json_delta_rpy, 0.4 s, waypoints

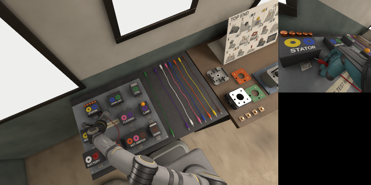R 580 286 9, 32 19 -93, 51 -86 0, 2, tips 15 27 89, 15 48 91, 5 36 61. Base. Camera 282 130 901, 35 -11 -93, -45 -89 -6

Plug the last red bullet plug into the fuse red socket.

{"arm": {"position": {"x": -0.9, "y": 0.1, "z": 5.0}, "grip": 0.00, "thumb": {"thumb_x": 0.3, "thumb_y": 4.1, "thumb_z": -0.7}, "index": {"index_x": 0.3, "index_y": -3.2, "index_z": -0.9}, "middle": {"middle_x": 0.0, "middle_y": 0.0, "middle_z": -4.1}}, "base": {"forward": 0.0, "left": -0.1, "turn_left": 0.0}}
